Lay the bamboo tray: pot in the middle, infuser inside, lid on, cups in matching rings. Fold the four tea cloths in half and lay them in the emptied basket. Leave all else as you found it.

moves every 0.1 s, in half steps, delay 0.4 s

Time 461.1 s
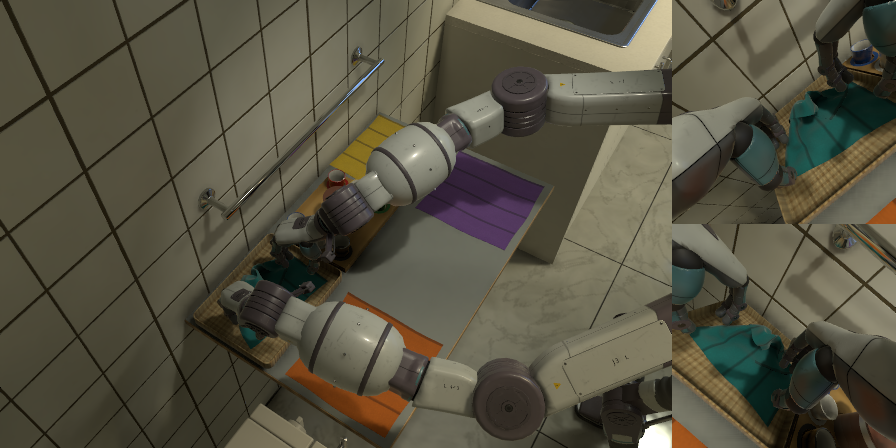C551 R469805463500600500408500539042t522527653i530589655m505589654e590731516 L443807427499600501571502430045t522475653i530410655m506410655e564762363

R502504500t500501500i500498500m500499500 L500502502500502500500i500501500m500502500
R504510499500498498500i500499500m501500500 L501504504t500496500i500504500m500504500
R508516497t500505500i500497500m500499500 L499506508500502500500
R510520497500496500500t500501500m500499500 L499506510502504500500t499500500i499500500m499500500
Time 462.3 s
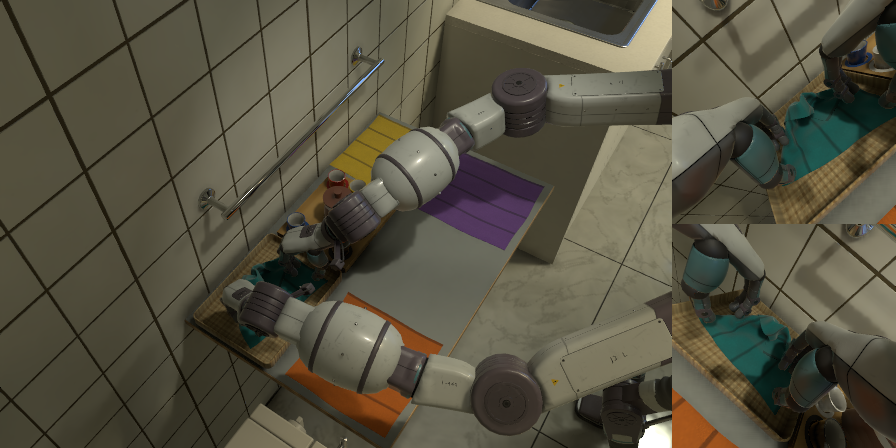C551 R473811461500600500406500535033t522532653i530584654m506587654e591734518 L443810430498600503568503427037t521471653i530414655m506414655e564763365

R500504500
hold
hold
hold
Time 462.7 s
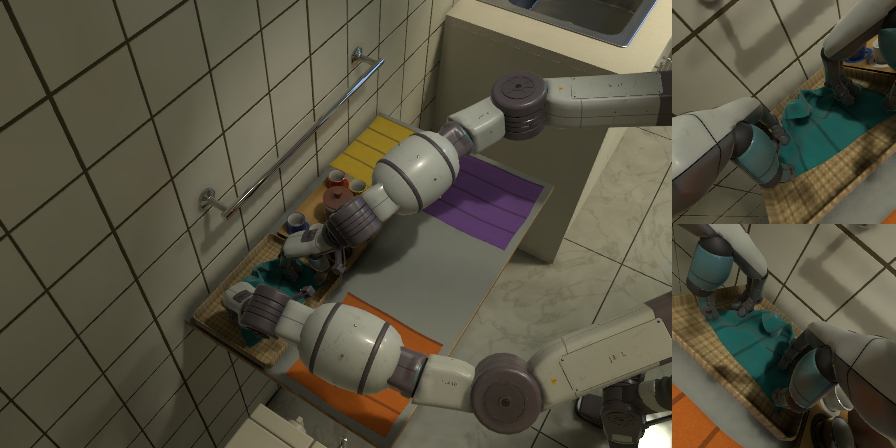C551 R473814461500600500406500534036t521530653i530586655m506587654e591736518 L443813430498600503568503427035t521470653i530414654m505414654e564764366

L500502498
R500506500 L500506500
R500512500 L500510500
R500514500 L500512500
R500512500 L500512500
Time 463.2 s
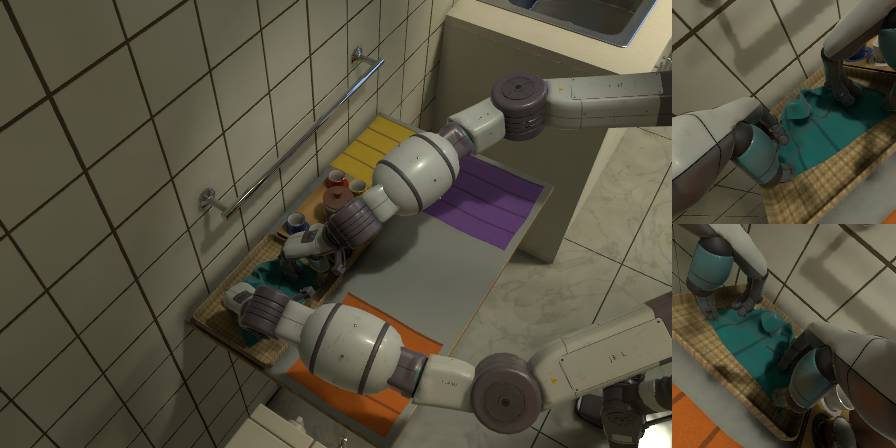C551 R473815461500600500406500534036t521530653i530586655m506587654e591736518 L443813430498600503568503427036t521470653i530414654m506414654e564764366

hold
R500510500 L498510500
R500508500
Ri500499500 Lt501502500
